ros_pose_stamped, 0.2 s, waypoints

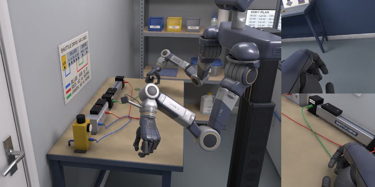R 359 -515 61, -5 36 -93, 99 11 -1, 10, tips 17 30 107, 18 65 107, 6 43 74, -10 40 66, -21 39 59. L 508 389 135, 34 11 -93, 30 -95 0, 10, tips 17 -30 106, 18 -65 108, 7 -44 74, -10 -40 66, -21 -39 59. Base. Camera 547 1231 725, -5 -92 -38, -100 6 0
right_pose: {position: {x: 0.3589, y: -0.5153, z: 0.0614}, orientation: {x: -0.654, y: -0.733, z: -0.121, w: 0.140}}
right_gripper: {position: 0.0097}
right_thumb: {thumb_x: 0.0173, thumb_y: 0.0295, thumb_z: 0.1065}
right_index: {index_x: 0.0176, index_y: 0.0650, index_z: 0.1075}
right_middle: {middle_x: 0.0065, middle_y: 0.0435, middle_z: 0.0739}
right_ring: {ring_x: -0.0099, ring_y: 0.0401, ring_z: 0.0658}
right_little: {little_x: -0.0213, little_y: 0.0389, little_z: 0.0595}
left_pose: {position: {x: 0.5082, y: 0.3888, z: 0.1348}, orientation: {x: -0.972, y: -0.148, z: -0.178, w: 0.027}}
left_gripper: {position: 0.0096}
left_thumb: {thumb_x: 0.0173, thumb_y: -0.0296, thumb_z: 0.1063}
left_index: {index_x: 0.0176, index_y: -0.0645, index_z: 0.1077}
left_middle: {middle_x: 0.0066, middle_y: -0.0439, middle_z: 0.0744}
left_ring: {ring_x: -0.0098, ring_y: -0.0405, ring_z: 0.0660}
left_little: {little_x: -0.0214, little_y: -0.0386, little_z: 0.0595}
base: {forward: 0.0000, left: 0.0000, turn_left: 0.000}

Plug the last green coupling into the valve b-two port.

right_pose: {position: {x: 0.3390, y: -0.5322, z: 0.0543}, orientation: {x: -0.593, y: -0.783, z: -0.111, w: 0.151}}
right_gripper: {position: 0.0094}
right_thumb: {thumb_x: 0.0175, thumb_y: 0.0297, thumb_z: 0.1065}
right_index: {index_x: 0.0176, index_y: 0.0647, index_z: 0.1074}
right_middle: {middle_x: 0.0065, middle_y: 0.0436, middle_z: 0.0741}
right_ring: {ring_x: -0.0099, ring_y: 0.0400, ring_z: 0.0658}
right_little: {little_x: -0.0209, little_y: 0.0390, little_z: 0.0589}
left_gripper: {position: 0.0092}
left_thumb: {thumb_x: 0.0170, thumb_y: -0.0295, thumb_z: 0.1064}
left_index: {index_x: 0.0175, index_y: -0.0643, index_z: 0.1076}
left_middle: {middle_x: 0.0066, middle_y: -0.0440, middle_z: 0.0745}
left_ring: {ring_x: -0.0098, ring_y: -0.0406, ring_z: 0.0658}
left_little: {little_x: -0.0210, little_y: -0.0391, little_z: 0.0592}
